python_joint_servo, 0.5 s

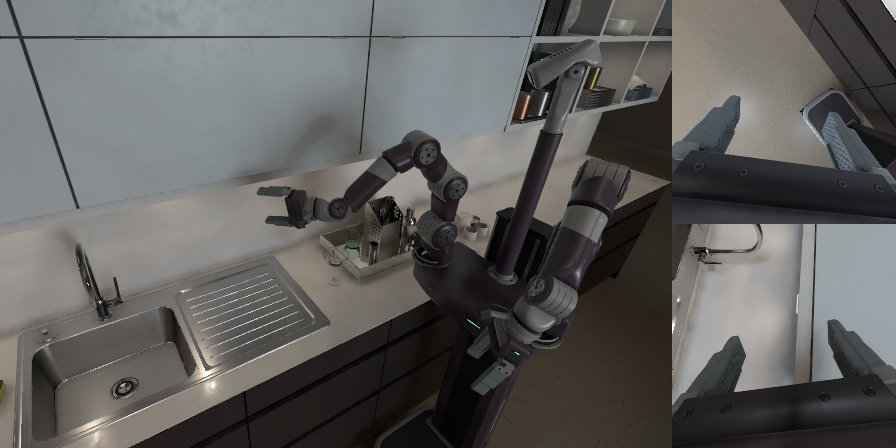R joints 14 0 33 101 48 -47 46, 535 -435 510, 67 -73 -12, 21 4 98, 94. L joints 19 -8 5 135 32 37 88, 354 215 380, 34 -22 -91, -73 -67 -11, 94. Torso joints 910. Camera 932 476 1042, -50 -70 -51, -83 55 5
right.servo_j([0.253, -0.009, 0.580, 1.754, 0.833, -0.812, 0.811])
right.gripper.move(0.094)
left.servo_j([0.335, -0.141, 0.093, 2.357, 0.567, 0.641, 1.529])
left.gripper.move(0.094)
torso.move(0.910)

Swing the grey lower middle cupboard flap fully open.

right.servo_j([0.225, 0.283, 0.571, 1.452, 0.971, -1.363, 0.755])
left.servo_j([0.335, -0.140, 0.094, 2.356, 0.567, 0.639, 1.529])
